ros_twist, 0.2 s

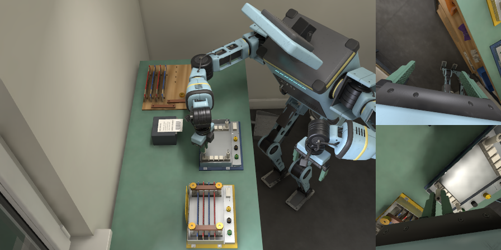R 606 -81 101, 0 0 -100, -95 -30 0, 14. L 429 317 201, -1 -1 -100, 0 -100 1, 110. Base. Camera 1243 714 1445, -38 -53 -76, -76 64 -7

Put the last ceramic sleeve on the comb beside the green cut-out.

right_twist: {linear: {x: 0.002, y: 0.002, z: -0.108}, angular: {x: 0.00, y: 0.00, z: 0.00}}
right_gripper: {position: 0.000}
left_twist: {linear: {x: 0.000, y: 0.000, z: 0.000}, angular: {x: 0.00, y: 0.00, z: 0.00}}
left_gripper: {position: 0.110}
cmd_vel: {linear: {x: 0.000, y: 0.000}, angular: {z: 0.00}}
